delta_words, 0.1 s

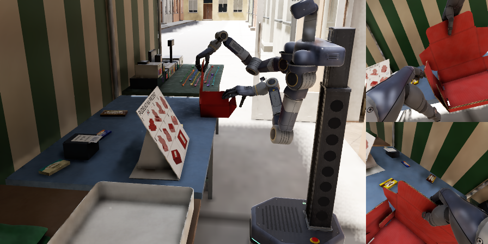R 114 340 2019, -2 97 -26, -100 -5 -9, 0, tips 15 42 124, 20 54 125, 4 52 125, -12 49 122, -28 50 109. L 274 484 1844, -53 79 32, 84 53 8, 96, tips 15 12 123, 21 -98 126, 4 -106 125, -13 -107 122, -28 -103 103. Base. Camera 1398, 0 31 95, 100 1 0

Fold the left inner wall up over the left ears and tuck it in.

R right 2 down 7 tipright 1t494528486i500480491m500494497r501497499l500500500 L right 2 down 4 away 19 tipnear 3 ccw 6 tipleft 5t500500500i501503500m500500500r500500500l500499500 B500500500
